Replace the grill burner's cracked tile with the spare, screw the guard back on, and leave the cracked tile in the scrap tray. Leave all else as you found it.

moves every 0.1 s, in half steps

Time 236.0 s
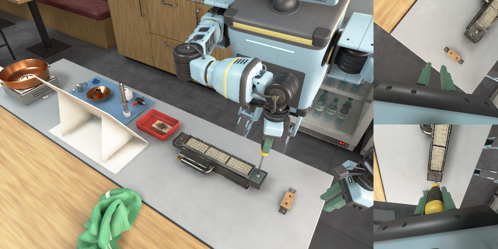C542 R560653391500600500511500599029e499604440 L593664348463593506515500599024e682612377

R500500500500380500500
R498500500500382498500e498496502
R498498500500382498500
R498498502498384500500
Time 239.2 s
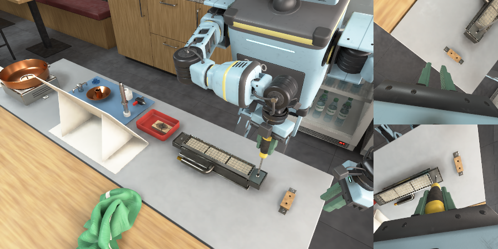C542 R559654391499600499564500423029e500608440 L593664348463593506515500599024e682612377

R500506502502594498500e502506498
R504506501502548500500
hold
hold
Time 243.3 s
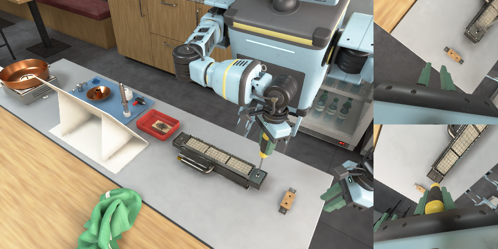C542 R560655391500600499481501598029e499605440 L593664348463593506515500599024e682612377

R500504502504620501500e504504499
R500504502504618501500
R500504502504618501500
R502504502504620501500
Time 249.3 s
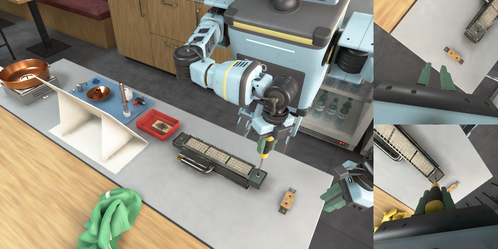C542 R560655391499600499596501529029e499606440 L593664348463593506515500599024e682612377

R501504504502618498500
R499504504502620498500
R500504500504620499500e504508499
R502504500504620499500
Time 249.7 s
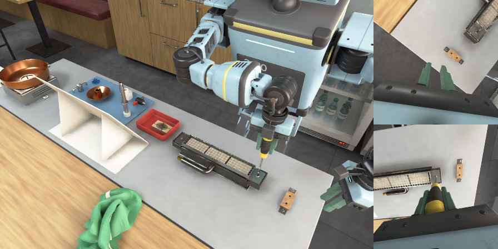C542 R559655391499600499583500444029e500608440 L593664348463593506515500599024e682612377

R504504503502618500500
R500502502502606498500
R500494500502562498500
R502488500502506498500e500488500
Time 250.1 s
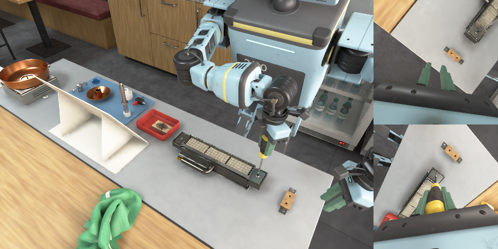C542 R559655391499600500526500404029e500609440 L593664348463593506515500599024e682612377

R502490502500442498500e498484500
R500496502498400498500e496492501
R500500498500384498500
R502500498500382500500
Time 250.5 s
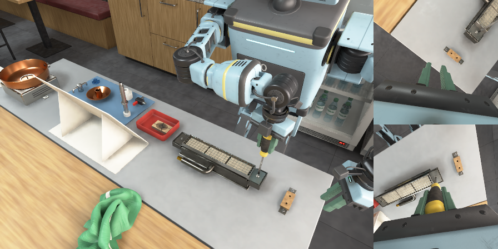C542 R559653391500600500577500436029e500607440 L593664348463593506515500599024e682612377

R504500501500380500500e500490500
R504500501500382500500
R500498500500382500500
R498498500500380498500
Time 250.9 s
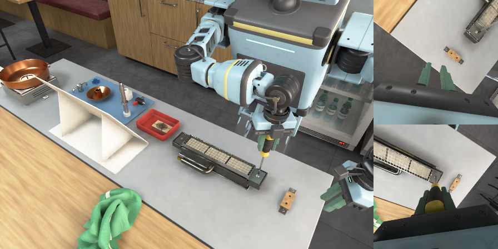C542 R560653391499600500598501519029e500606440 L593664348463593506515500599024e682612377

R498498502500378498500e496492501
R498500502500380498500
R501500504498380500500
R502500502498382500500e498494502
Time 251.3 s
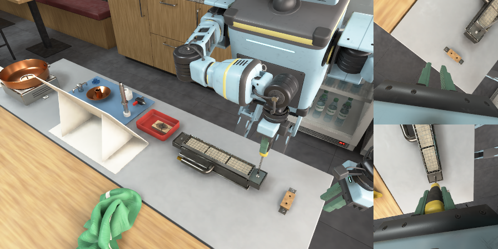C542 R560653391500600500547500588029e499605440 L593664348463593506515500599024e682612377

R500500500500380500500
R496500499500380498500
R498500502500380498500e496496501
R500498502498382500500
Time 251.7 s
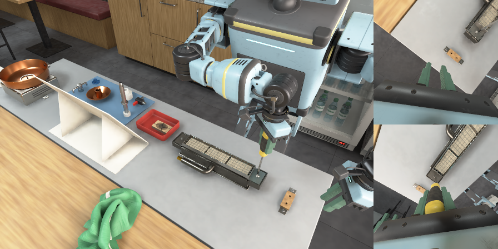C542 R559653391500600500461500592029e499604440 L593665348463593506515500599024e682612377

R500500502498382500500
R500500498500384500500e500496500
R498498498500384500500
R500498498500382500500
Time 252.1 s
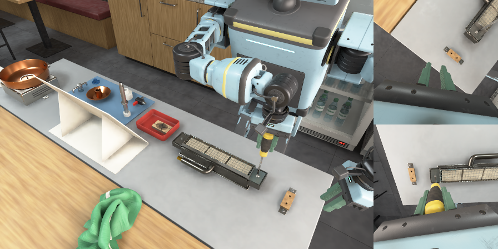C542 R559653391499600500405499530029e499603440 L593664348463593506515500599024e682612377

R498500498500382498500e500496500
R498502498500392498500
R500506498500432500500
R500514500500484500500
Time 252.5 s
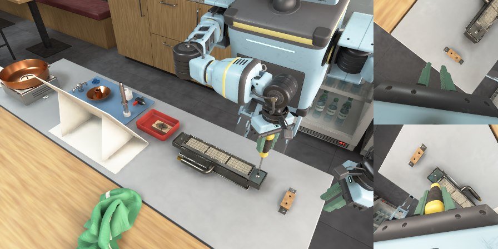C542 R559654391500600500408500460029e499603440 L593664348463593506515500599024e682612377

R500510502500544500500
R500504502500590500500
R499502504500612500500e498500500
R500502502502618500500
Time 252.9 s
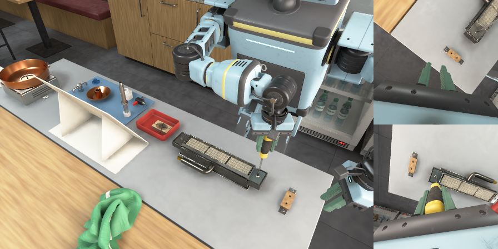C542 R559655391500600500401500512029e499605440 L593664348463593506515500599024e682612377

R502502502502618502500
R502502500504616503500
R499504504502616500500e502502498
R499502504502618500500
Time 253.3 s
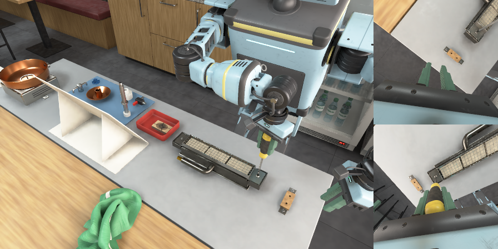C542 R560655391500600499445501584029e499605440 L593664348463593506515500599024e682612377

R500504502504618501500
R500504500506620501500
R502504502504620501500e507502497
R502504502504620501500
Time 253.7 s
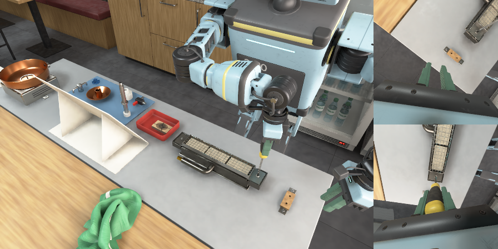C542 R560655391500600499530501595029e499606440 L593664348463593506515500599024e682612377

R502504502504618501500
R500504502504620499500
R500504502504620499500e502506498
R500504502504620499500
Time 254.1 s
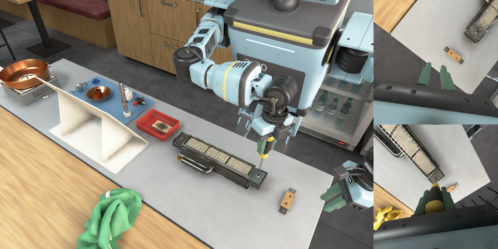C542 R559655391500600499593501538029e499607440 L593664348463593506515500599024e682612377

R500504502504620499500
R501504504502620498500
R500500500500476500500
hold
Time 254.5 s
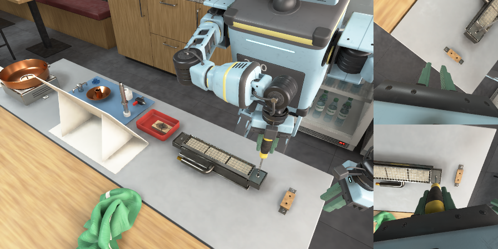C542 R559655391499600499598500482029e500609440 L593664348463593506515500599024e682612377

hold
hold
hold
R500502498500512500500
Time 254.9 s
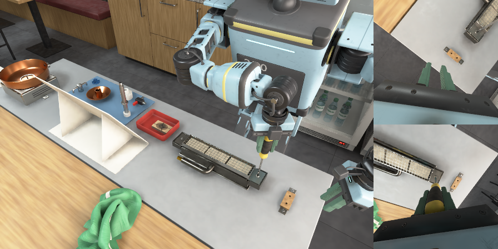C542 R559655391500600499600500504029e500609440 L593664348463593506515500599024e682612377

R500504498500530500500e500498500
R500504500498548500500
R498504500498556500500
R500504498500540500500
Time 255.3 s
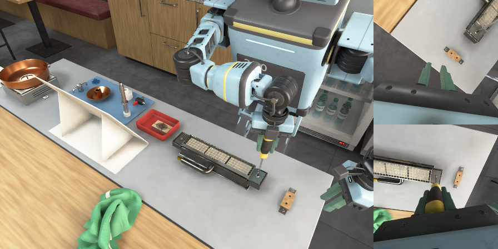C542 R559655391499600499597500476029e500609440 L593664348463593506515500599024e682612377

R500504498500520500500
hold
hold
R496504499498498498500
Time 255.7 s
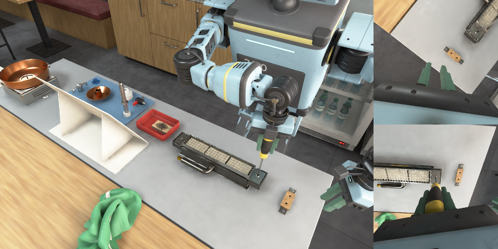C542 R560655391499600499595501469029e500609440 L593664348463593506515500599024e682612377

R496502497500490498500
R500490498500492500500
R502476498
R502458500
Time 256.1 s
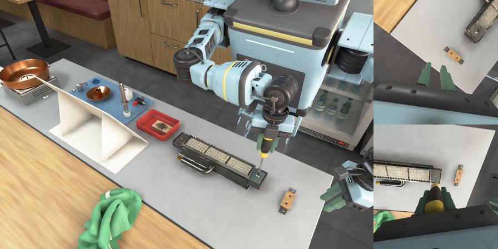C542 R559653390500600499596500474029e500608440 L593664348463593506515500599024e682612377

R500450500
R500466502500498500500
hold
R500500500 L500502500
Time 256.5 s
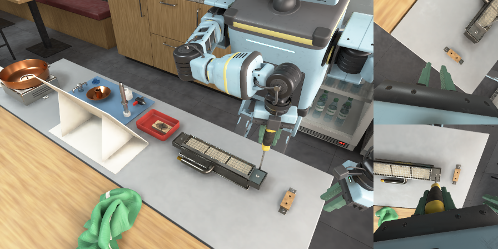C542 R559646391499600499597500474029e500604440 L593664348463593506515500599024e682612377

hold
R496500501498502498500
R478502506494506491500
R456502513488512481500e425518536
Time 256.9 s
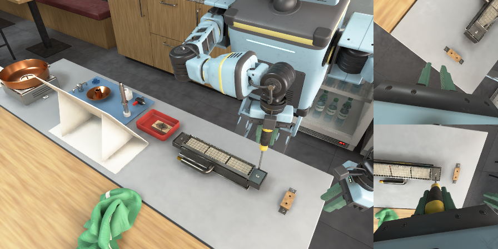C542 R556646391504600496596495471029e497606441 L593665348463593506515500599024e682612377

R432502521482518470500
R419502526479522463500 L495498503500500502503
R413502527480522459500 L476492518504506509500
R413500527480522457500 L454486533511512517505
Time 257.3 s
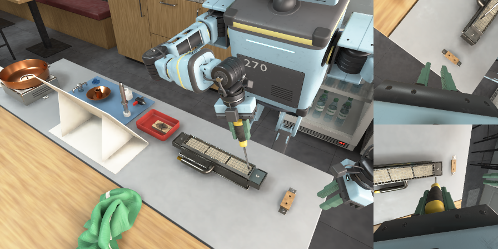C542 R539646397530593478584464460029e473616459 L589663350459591509518498598032e682612377

R413500527483522456500 L431480549515518528500
R415500525484520458500 L414474560517520534505
R432500521486514467500 L409472567519522539500
R454500515490510478500 L409468567520522541505
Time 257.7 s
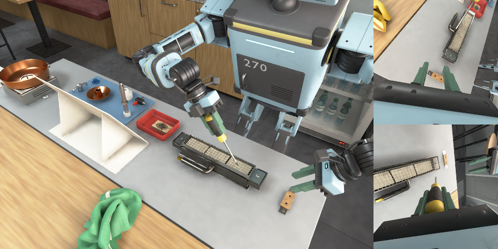C542 R523646402550578463565438456029e459628483 L571658364441576528534493594041e677617374

R478498506496504489500 L411470565518520541500e462530486
L411468563518518541505e458534487
L411468563516518542500e453544488
R500502500 L411468563516516542505e449554491
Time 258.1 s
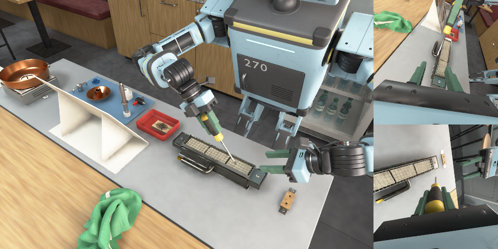C542 R522646402552577462563436456029e458629488 L552651377427551545550494587051e668625372

L413468564515516544500e443562498
L413472564516514542500e436566503
L416488562510508529500e432556502
R498502500500500498500 L421504557505504513500e433538498
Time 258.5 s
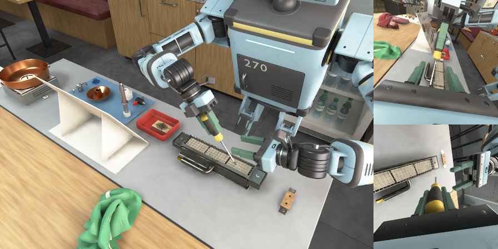C542 R521646402552577462563436456029e458629487 L533647391421527556558499582052e654637371

L437510546
L454514533500500502500
L464512525
L471510521500500500460
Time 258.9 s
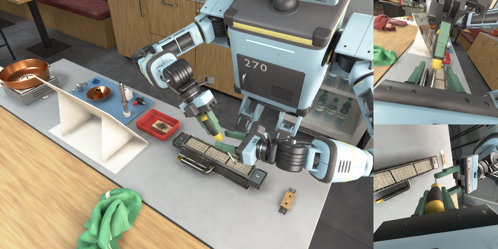C542 R521646402553576462562435456029e458629488 L523650398421525556558500581051e644641371

L483506511500500500460
L495502505500500500460
L502500500500498500471
hold
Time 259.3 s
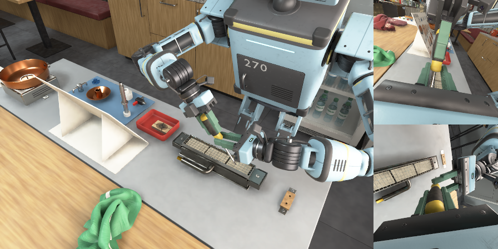C542 R521646402553576463562435456029e458629488 L522650399421525556558500582026e642642371

R502500500500502500500
hold
hold
hold
hold
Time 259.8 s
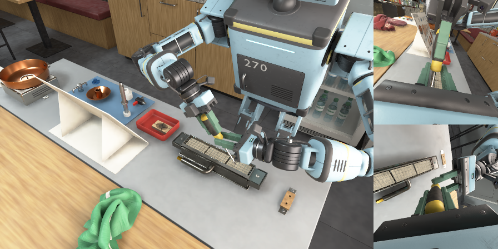C542 R521646402552576462562435456029e458629488 L522650399421525556558500581026e642642371

R500500500500500500527
hold
L500500500
hold
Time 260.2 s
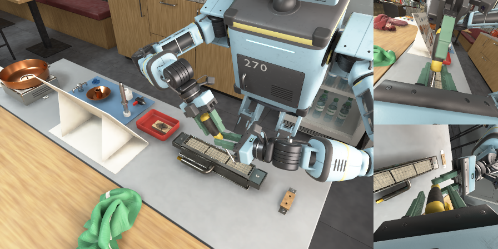C542 R521646402552576462562435456056e458629488 L522650399421526556558500582026e642642371

R493490505
R481474512e487480516
R468454524
R459438532
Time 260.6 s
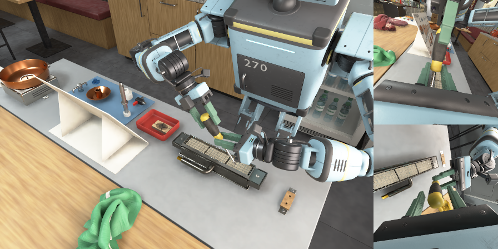C542 R516639406552576462562436456056e455626490 L522650399421526556558500582026e642642371

R447436538
R438446544
R433460549 L496508489495502493500
R430474551 L488520469487502483500
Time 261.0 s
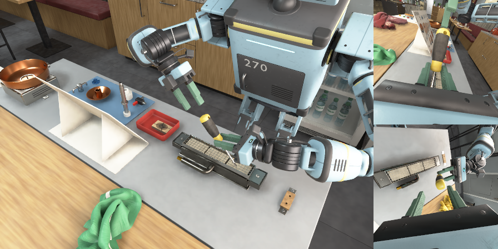C542 R503629415552577462563436456056e451620501 L522651397422530556558500581026e641641371

R437486546 L482532447479502473500
R452492535 L478542430474502466500
R471494521 L477550424471502461500
R488498508500500500500 L480554427470502459500
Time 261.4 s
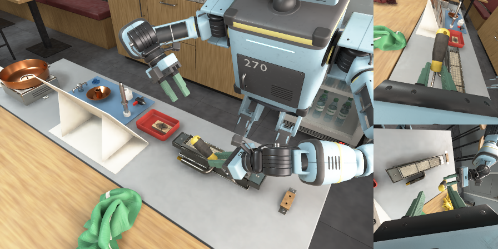C542 R494627422552577462562436456056e449618511 L517661383434558548560500580026e631632366

L484562431471502461500
L483570435474502466500
L485582444477502471500
L488590451477502473500
